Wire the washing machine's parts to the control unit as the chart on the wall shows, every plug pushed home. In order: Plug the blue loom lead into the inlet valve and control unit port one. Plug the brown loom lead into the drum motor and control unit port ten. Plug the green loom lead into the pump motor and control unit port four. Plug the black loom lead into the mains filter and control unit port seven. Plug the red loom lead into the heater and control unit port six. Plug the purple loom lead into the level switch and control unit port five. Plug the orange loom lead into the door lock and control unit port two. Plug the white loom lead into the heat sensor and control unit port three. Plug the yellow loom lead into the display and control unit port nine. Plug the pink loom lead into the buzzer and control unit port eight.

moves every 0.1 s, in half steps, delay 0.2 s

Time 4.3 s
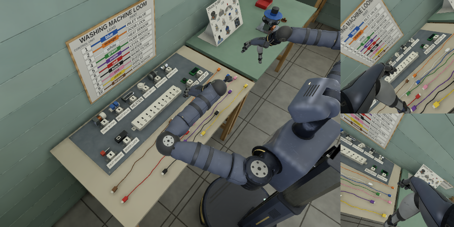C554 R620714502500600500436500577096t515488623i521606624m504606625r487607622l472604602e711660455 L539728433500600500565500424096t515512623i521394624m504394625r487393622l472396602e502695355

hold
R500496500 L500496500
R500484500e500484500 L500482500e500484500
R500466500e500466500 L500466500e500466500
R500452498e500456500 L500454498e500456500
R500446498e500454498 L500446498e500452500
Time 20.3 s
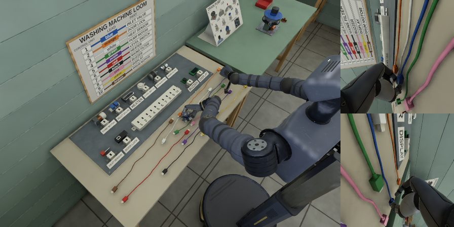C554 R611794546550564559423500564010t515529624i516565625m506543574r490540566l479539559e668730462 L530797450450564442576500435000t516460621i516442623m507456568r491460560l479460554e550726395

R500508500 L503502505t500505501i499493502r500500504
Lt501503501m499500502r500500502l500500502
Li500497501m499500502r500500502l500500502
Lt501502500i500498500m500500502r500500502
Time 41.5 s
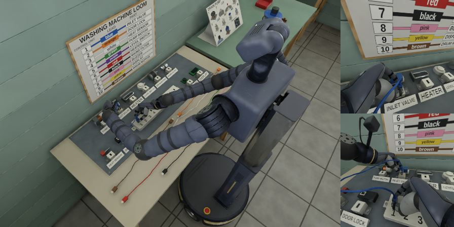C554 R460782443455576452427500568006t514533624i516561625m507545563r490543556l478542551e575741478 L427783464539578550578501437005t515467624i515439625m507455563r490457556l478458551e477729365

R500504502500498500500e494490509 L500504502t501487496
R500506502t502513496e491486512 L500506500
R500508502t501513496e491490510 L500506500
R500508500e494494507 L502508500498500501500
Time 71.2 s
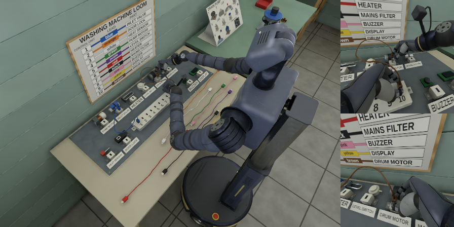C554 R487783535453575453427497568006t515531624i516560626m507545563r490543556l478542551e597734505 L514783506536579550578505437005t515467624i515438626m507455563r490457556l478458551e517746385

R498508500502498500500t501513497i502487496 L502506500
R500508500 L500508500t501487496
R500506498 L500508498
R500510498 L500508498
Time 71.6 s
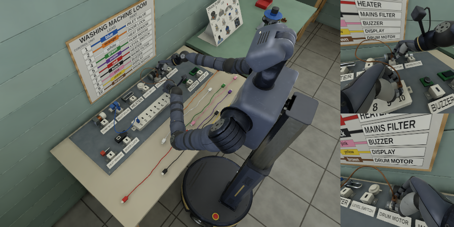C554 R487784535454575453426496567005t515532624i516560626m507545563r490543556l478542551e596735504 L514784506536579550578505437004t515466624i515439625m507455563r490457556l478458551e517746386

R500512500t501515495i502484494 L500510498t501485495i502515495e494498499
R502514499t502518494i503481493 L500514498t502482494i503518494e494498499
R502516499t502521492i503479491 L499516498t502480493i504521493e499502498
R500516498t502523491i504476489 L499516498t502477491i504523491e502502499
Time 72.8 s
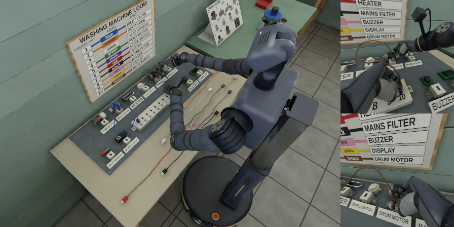C554 R487785535453575453426496567004t516533624i517559625m507545563r490543556l478542551e595735503 L514785506536578551578506437003t515466624i515439625m507455563r490457556l478458551e517746385

hold
R502512500 L498512501
R502514500 L498516500
R502518500499500498500 L500520500
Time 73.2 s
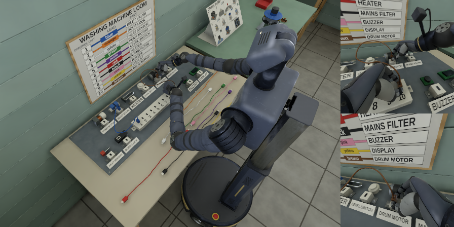C554 R487785535453575453426496567004t516533624i517559625m507545563r490543556l478542551e595735503 L514785506536578551578506437003t515466624i515439625m507455563r490457556l478458551e517746385

R502520500 L500522498
R502522499 L499526498
R502524499 L499528498
R502528499 L501530496496500499500
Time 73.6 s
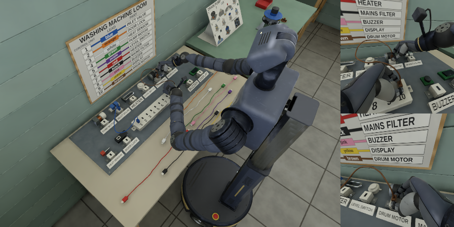C554 R488786535453574453426496567004t517533624i517559625m507545563r490543556l478542551e595735503 L514785506536578551577506437003t516465624i515439625m507455563r490457556l478458551e517746386

R502530499
R502530499
hold
hold
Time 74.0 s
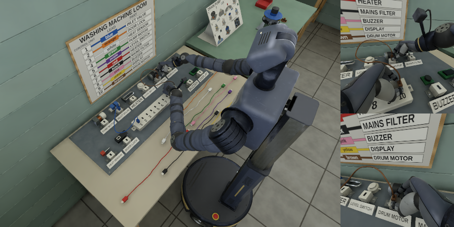C554 R488787535453574453426496567004t517533624i517559625m507545563r490543556l478542551e595736503 L514787506536578551577506437003t517465624i515438625m507455563r490457556l478458551e517746385

R503524497 L499522498
hold
hold
hold
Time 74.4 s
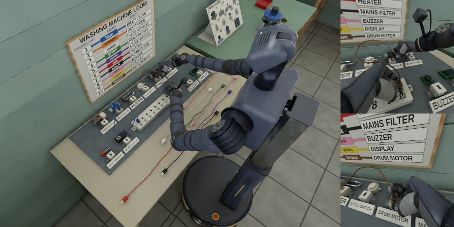C554 R488787535453574453426496567004t517533623i517560626m507545563r490543556l478542551e594736503 L514787506536578551577506437003t517464624i515438626m507455563r490457556l478458551e517746385

R502516499t500513496i501485495 L500516498496500499500t501477490i505526489r500500501l500500501
R500510498500500498500t500501500i500499500 L500510498498500500500t500490496i503514495m499501505r500502503l501501503
R500506498500500500500t500498500i500501500 L500506500t498505500i500499499m499501509r500501505l501502507
R500504498t500498500i500503500 L500504500t498510501i499494500m500501506r500501505l500501504
Rt500497500i500503500 L500502500500500500500t498511501i499494500l500501502
R500498500t499494500i499506499m500499503r500499502l500499501 L500498500t499507500i499495500m500500502r500500502l500500502
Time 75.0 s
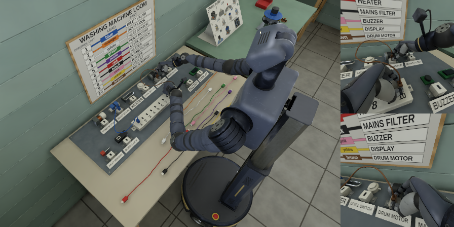C554 R488787535453574453426496567006t518532624i517562626m507545563r490543556l478542551e595736503 L514787506536578551577506437004t517466624i516437625m506456568r490459559l479460554e517746385

Rm500499506r500497503l501497503 L500496498t500502500i500498500r500500502
R501496502t498497501i498505500m500500506r500498506l500498505 L500496498m500500502r500500502
R506488508i498505501m499500506r500499504l500499503 L497492495i500501500m500500502r500500502l501500501
R515476516m499500505l500500502 L492484490t500499500m500500502
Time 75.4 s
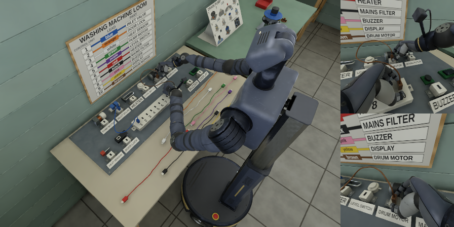C554 R488787535453574452426496567013t517526624i517565625m507544566r490541558l478540552e596736503 L514787506536578551577506437017t515476624i515431625m506457572r490459563l478460558e517747385

R528456529m500499503r500500502l501500502e535484527 L486470480r500501501l500500501
R540438538502500500500i500499500m500500502e545476534 L480458473r500501501
R545424542503502503500m500500502r500500502l501500502e553474535 L477450468
R544420539503504503500r500500502l500500502 L477448466
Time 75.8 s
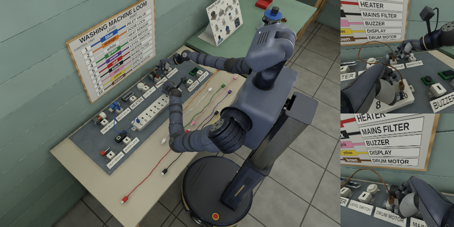C554 R491782539453574453426496567016t515525625i515570626m506543572r490540562l478539556e600734506 L512783503536578551577506437015t515475624i515431625m507457574r490459565l479460559e515747382

R537414534508506502500i500499500r500500502 L478450464l501501500
R529406525510506502500r500500502l500500501 L478450464498500501500
R524404512512508503500 L485450461495502505500
R524404502512508503500 L498454458492502506500
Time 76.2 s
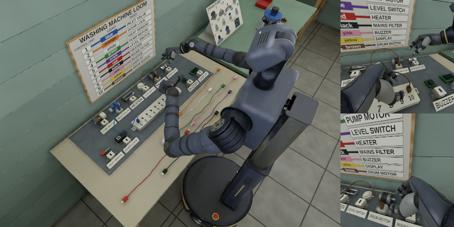C554 R500764548450576458428492569016t515526625i515569626m506543574r490540565l479539559e612728513 L507772496536578551577506437015t515475624i515431625m507457574r490460566l478461559e509745375

R537412490512508503500 L515464456492502506500e481492475
R554426482512510503500 L529472456492502506500e490498475
R573446472512510503500 L540482454492502506500e500504475
R587462465512508503500 L548490456492500506500e506508477
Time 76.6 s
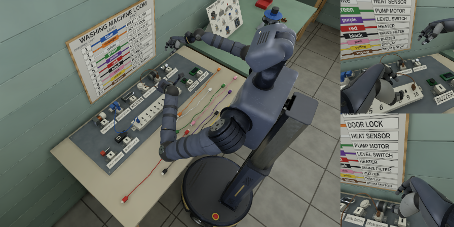C554 R506744549446578468433484573016t515526625i515569626m506543574r490540566l479539559e623721518 L506762487533582548577507436015t515475624i515431625m507457574r490460566l479461559e504743369

R593476463512508503500 L550494456494500507500
R591486462510508502500 L550498456494502507500
R574494466508506502500e587434488 L538500464495502505500
R556498472506504501500e566438489 L526500469495502503500
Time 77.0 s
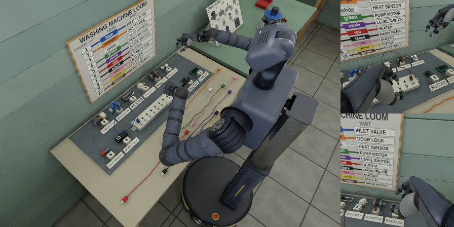C554 R524734543443579480439475576016t515526625i515569626m506543574r490540566l479539559e645713517 L516759477528586543576507436015t515475624i515431625m507457574r490460566l479461559e505744364

R548502479506504501500 L519500474495500503500
R547502476506504501500e550488471 L517500473495500503500
R556502472506504501500e554536447 L516502467495502505500
R566502473508506502500e561556428 L514500458495502505500
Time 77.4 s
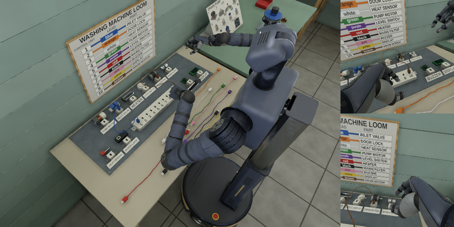C554 R538733537441579487443470577016t515526625i515569626m506543574r490540566l479539559e661700514 L522759469526588540575508435015t515475624i515431625m507457574r490460566l479461559e506746361

R574502473510508502500e564552415 L508498450495500505500
R581502470510508500500 L498498442492500506500
R583506473513508497500 L490500438490502508500
R571514480514508493500 L486500439487502511500
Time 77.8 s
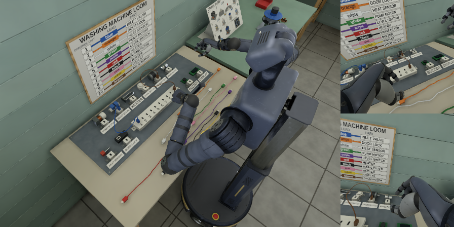C554 R552733531438579495447464577016t515526625i515569626m506543574r490540566l479539559e673710500 L525759461523590537575508434015t515475624i515431625m507457574r490460566l479461559e506747355

R551522492516508485500 L486502447484502517500e478482478
R532532504516504475500 L490504463481504520500
R520540511515502471500 L492504475478504522500
R513544513514502468500 L495506480476502521500
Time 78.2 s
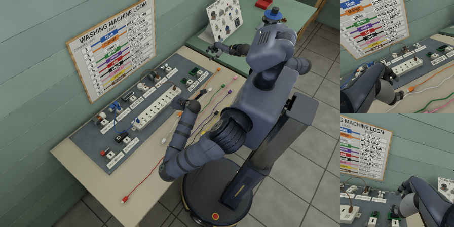C554 R567735527443582507450458576016t515526625i515569626m506543574r490540566l479539559e684714482 L523759447515595528573509432015t515475624i515431625m507457574r490460566l479461559e503744347

R512542511514502466500 L496508481476502521500
R515542508514502466500e488488532 L499510479476504521500
R519542505516502467500 L496512481476504523500
R522542501516502467500 L498514483478504523500
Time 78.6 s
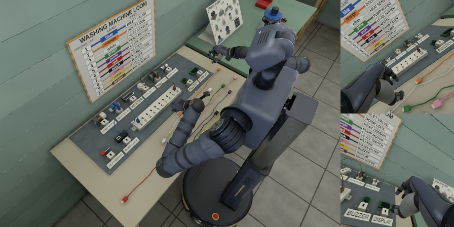C554 R572745530464591518442463572016t515526625i515569626m506543574r490540566l479539559e682713485 L521761441499599511570509429015t515475624i515431625m507457574r490460566l479461559e501742351

R523542497514502466500 L497516485478502522500
R526544494514502466500 L499520485476502521500
R531544489516502467500 L499522487476504523500
R534544486516502467500e491498512 L498524489478504523500e499494531
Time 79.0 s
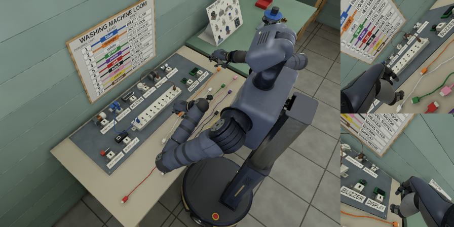C554 R577754531487595529434470569016t515526625i515569626m506543574r490540566l479539559e680712490 L519764437483598495567508426015t515475624i515431625m507457574r490460566l479461559e500742357

R540546481514502466500e491500510 L500526490478502522500e515508522
R545548476514502466500e496510499 L500530492478502522500e551540502
R545548474514502466500e496520491 L500532490476504521500e570552490
R543548475516502467500e492528490 L502534490476504523500e563542493
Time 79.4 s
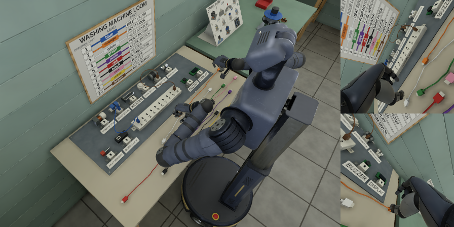C554 R586764529512591540429479567016t515526625i515569626m506543574r490540566l479539559e678712492 L518769434466592479564506424015t515475624i515431625m507457574r490460566l479461559e502742363

R536548480516502467500 L502536492478504523500e549528500
R524550487514502468500 L501540496478502523500e536520505
R514554491513502470500 L500544498478502522500e532516506
R508558494513500472500 L501550496481504518500e533516498
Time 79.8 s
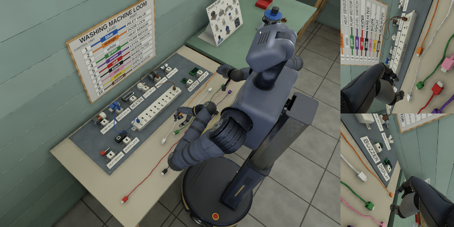C554 R596774524534579551426489566016t515526625i515569626m506543574r490540566l479539559e676718490 L518776431451579464561503421015t515475624i515432625m507457574r490460566l479461559e515752362

R505554497510500478500 L501548496487502513500e535516492
R502544499505500487500 L501540496494502509500e536516486
R500530498 L500528500497502503500e530512487
R500514498 L500514500
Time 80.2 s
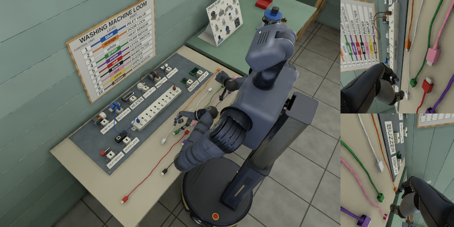C554 R599786523549566557425498566016t515526625i515569626m506543574r490540566l479539559e670729486 L518785430440566455560500420015t515475624i515432625m507457574r490460566l479461559e523755362

hold
hold
hold
hold
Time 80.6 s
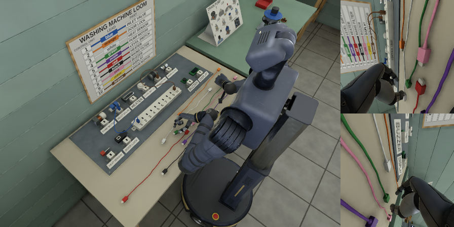C554 R599790523550564558425499566016t515526625i515569626m506543574r490540566l479539559e669731484 L518789430439564454559499420015t515475624i515432625m507457574r490460566l479461559e526757360

R500506500500502498500t500503499i500496499 L500508500t500498500i500501500
R500514498t500508498i501492498m500500498r500500499l500500499 L502516500502500500500t501493499i501506499m500500499r500500499l500499499e516508492
R500520498t500503499i500497499m500501500r499500500l500500501 L502522499t500498500i500502500m499500500r501500500l500499500e525510490
R502522499t500505499i500495499m500500499r500500499l500500499 L502524499t501494499i501507499m500500499r500500499l500500499e521508491
R502522499t501508498i501493498m500500497r500500497l501500497 L502522500t499503501i499498501m500500501r500500501l500500501e514504495
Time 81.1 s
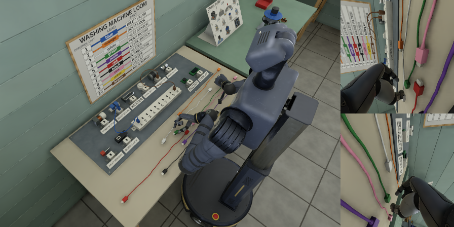C554 R599791523551564557426500567010t515529624i516565625m506543574r490540566l479539559e669733484 L518791430439565455559500420012t515472624i515433625m507457574r490460566l479461559e528757360

R500518500t501509498i501492498l501501497 L500520500
R498514500t500494502i499505502m500500502r500500502l500500502 L500516500
R500514500498500500500t501493502i499507502m500500502r500500502l500500502 L500510500t500501500i500499500
Rt503493502i499506502m500500502r500500502l500500502 L500504502
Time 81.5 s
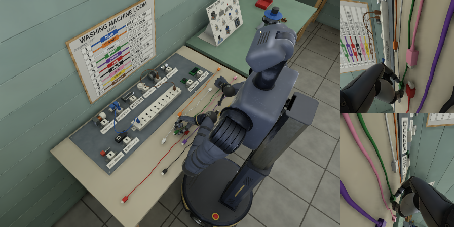C554 R600795522551564558426500567004t514533623i516561624m506543571r490540563l479539557e668734482 L518796430439565455559500420011t515472625i515434626m506457574r490460566l479461560e531758358

Rt501498500i500502500m500500501r500500501
Rt501499500
hold
Rt501505500i500496500 Lt501494500i500505500
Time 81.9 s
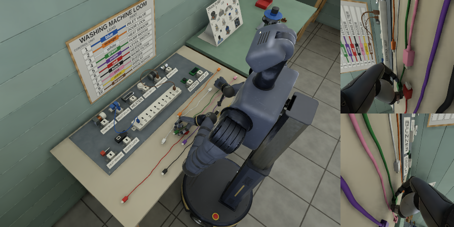C554 R600797522552564557426500567013t514527624i515566625m507543574r490540566l479539559e668735482 L518797430438565455559500420013t514473625i515433626m506457574r490460566l479461560e531758358

Li501506500
Rt501506500i501495500 Lt501494500i501507500
Rt501506500i501494500 Lt501494500i501508500
Rt501505500i501493500 Lt501494499i501508499
Rt500501499i500496499 Lt501495498i501508497
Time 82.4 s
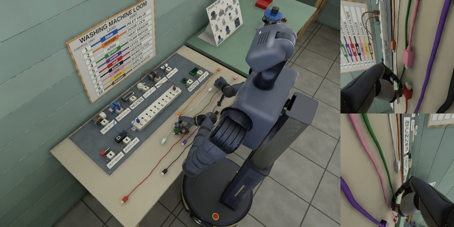C554 R599797523552564557426500567008t514531625i515564626m507543574r490540566l479539559e668735482 L518797430438565455559501419007t514468625i515436626m506457574r490460566l479461560e531758358

Rt501508497i502491497r500500499 Lt502488496i503514495m500500497r500500497l500500498
Rt502515495i503484494m500500497r500500497l500500498 Lt502481493i503520492l501500497
Rt502519493i503480492l501500497 Li503520492m500500497r500500497
Rm500500497r500500497 Lt502481493i504520492m500500497r500500497l501499497
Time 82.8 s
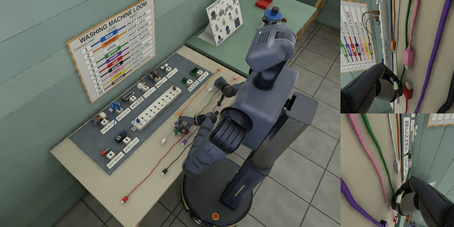C554 R599797523551564557426500567005t515533624i515562626m507543574r490540566l479539559e668735482 L518797430438565455559501419004t515467625i515439626m506457574r490460565l478461559e531758358

Rm500500497r500500497l501501498 Lm500500497r500500497
Rm500500497r500500497l501501498 Lm500500497r500500497l500500498
Rm500500497r500500497l500500498 Lm500500497r500500497l500500498
R500500500m500500497r500500497l500500498 L502502499
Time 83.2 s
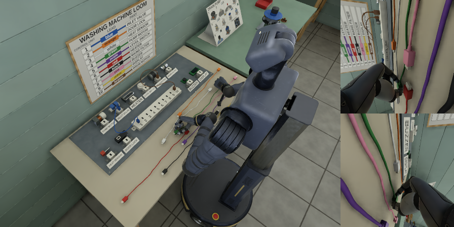C554 R599797523551564557426500567003t515534624i515562625m507543570r490540562l479540556e668735482 L518797430438564455559501420003t515466624i516439626m506456570r490460561l479460555e531758358

R499488498 L502488500i502521492m500500497r500499497l500499498
R497470497498500501500m500500497r500501498l500501498 L504470501500500498500
R497444497495500505500t501512497i502486496m500500497r500501498 L503440505507500498500t503484495i503518494m500500497l500499498e505500497
R495426495490498506500t501508498i502491497l500501498 L503420505512498493500t502490497i502512496m500499498r499499499e516504494
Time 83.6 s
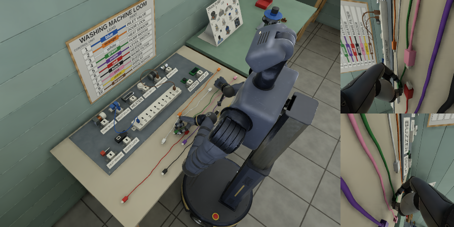C554 R599796522552564557426500567003t515534624i515561625m507544566r490540559l479540553e668734482 L518796430438565455559500419003t514466624i516439626m507456566r490460558l479459553e531758358

R491420496486498509500m500501498r500501499 L503412503520496486500t502491498i502510497m500499498e529508489
R481422502481498512500t501510497l500501499 L500412500525496483500i501511496r500498499e528508488
R463428508478496515500t501509498i501491498r499502499 L499414498527494482500t502488496i502513496e512502493
R446436512478496515500t501510497i501490497 L495418497529494482500t502485495i502514495e502500500
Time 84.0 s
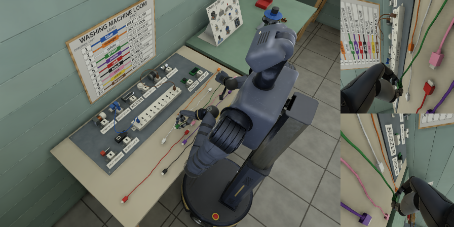C554 R598782521548571553425501566005t515533624i516562625m507544563r490541557l478541551e671727487 L519780431443572461561504421005t515467624i516439626m507455563r490459556l478458551e534759357

R430444508478496515500t501509498i501491498 L490420498529494482500t502487496i502512497e499500504
R423452502476496515500 L484422498529494480500t502485496i502514496e496500509
R426460490476496515500 L470422503529494480500t501490497i501510497
R433470480478496515500 L453426507529494482500
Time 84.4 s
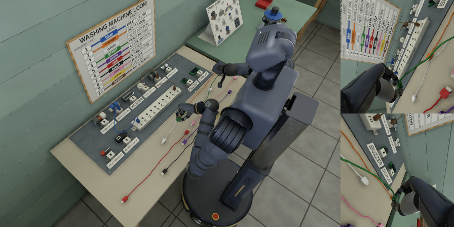C554 R586768522537583541423504563005t515534624i516562626m507545563r490543556l478542551e668724495 L519762431456586476565512425005t515467624i516439626m507455563r490457556l478458551e536760356

R443478474478496515500 L433434513528496484500e462488520
R448484469478496515500 L419440511527496484500e453484515
R451488464478498515500 L411448503529494482500e456486504
R455492458478498515500 L409456494529494482500e447482483
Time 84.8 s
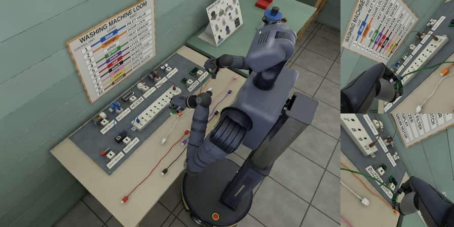C554 R571761518527593526420506560005t515534625i516562626m507545563r490543556l478542551e657731498 L509747434469595495570519431005t515467624i515439626m507455563r490457556l478458551e532758360

R455494454477496517500 L414464481531494483500e457486465
R456494450477496517500 L422472467531494481500
R459496447475496517500 L435484455531496481500t501489497
R461498447475496517500 L443492447531496481500t501490497
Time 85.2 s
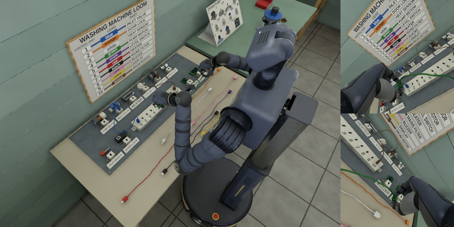C554 R560760509515598511418506557005t515534625i516562626m507545563r490543556l478542551e649737497 L490737433483597515576523439005t515467624i515439626m507455563r490457556l478458551e521755358

R464500446475496517500 L453498437531494481500
R466500444475496517500 L464502429531494481500
R468500445477496517500 L473502424532494479500t502489497i502511497
R468500443477496517500 L476502422532494479500t502487496i502513496
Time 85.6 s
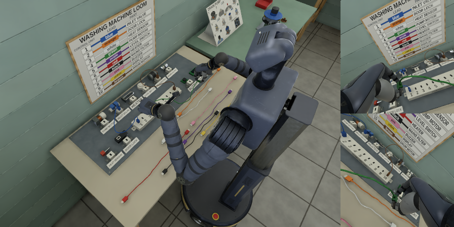C554 R551759497503600493416506553005t515534625i516562626m507545563r490543556l478542551e644743492 L478734423496593537581524447005t515467624i515439626m507455563r490457556l478458551e525756346

R472500444476496515500 L474504430529494480500t502485496i502514495
R475500449478496515500 L469504441527494484500t502484495i503516494
R481500460485498513500 L469502460522496487500t502482494i503518493
R490500475490498508500 L475502477514498491500t501484495i502516495
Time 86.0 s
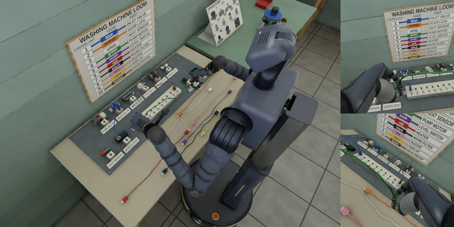C554 R544759483491596475413505550005t515534625i516562626m507545563r490543556l478542551e641748486 L472734407508581558587523457005t515467624i515439626m507455563r490457556l478458551e535757334

R495500486 L486502490t502485495i502514495
R499500498498500501500 Lt501490497i501509497
hold
Li501510497
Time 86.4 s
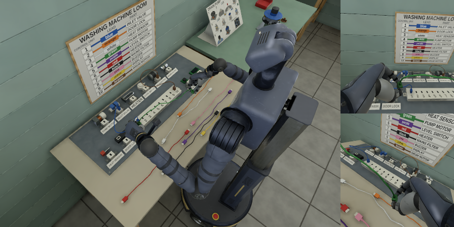C554 R541759477486593467412504548005t515534625i516562626m507545563r490543556l478542551e641750482 L467734401512573567590521461004t515467624i516439626m507455563r490457556l478458551e537757332

hold
hold
hold
hold
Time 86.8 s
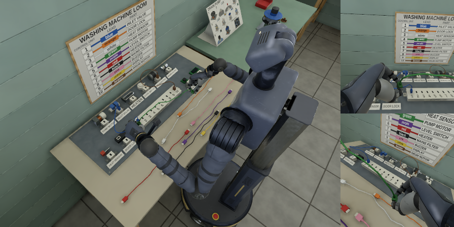C554 R541759477485593466412503548005t515534625i516562626m507545563r490543556l478542551e641750482 L467734401512573567590521461005t515467624i515439626m507455563r490457556l478458551e537757332

hold
hold
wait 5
B504500491
B510500475
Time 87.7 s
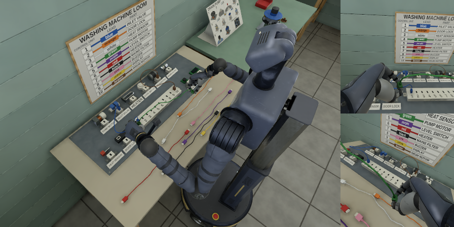C554 R541759477485593466412503548005t515534625i516562626m507545563r490543556l478542551e641750482 L467734401512573567590521461005t515467624i515439626m507455563r490457556l478458551e537757332

R500502502 L499500504 B517499456
L498502508 B522499444
Rt502508497 L498502508 B524499439
R501500502 B523499441
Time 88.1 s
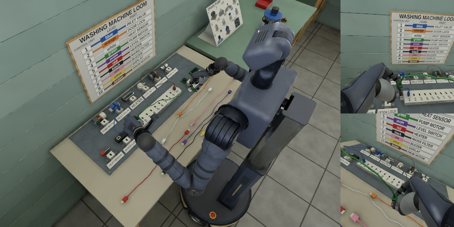C554 R544759482483593468416503554005t515534625i516562626m507545563r490543556l478542551e644750481 L465734412516573566587522455005t515467624i515439626m507455563r490457556l478458551e530757339

B519499450
B513499466
B506500485
R499498496 L499498494
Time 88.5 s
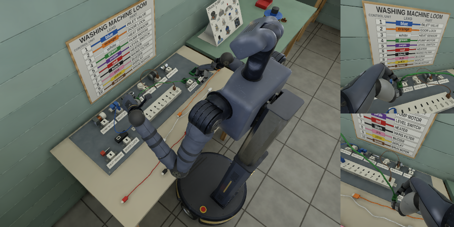C554 R552759498478593471426504567005t516534624i516562626m507545563r490543556l478542551e651750478 L463735442527573562578521441005t515467624i515439626m507455563r490457556l478458551e515757358

hold
hold
hold
L501500502
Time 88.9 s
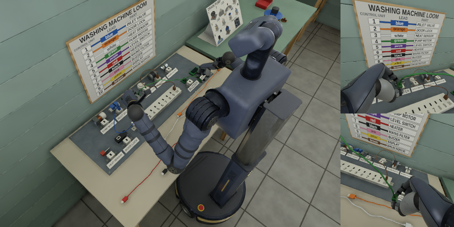C554 R554759499477593471428503569005t516534624i516562626m507545563r490543556l478542551e652750478 L463734446529573562576521439005t515467624i515439626m507455563r490457556l478458551e513757361

hold
hold
hold
hold
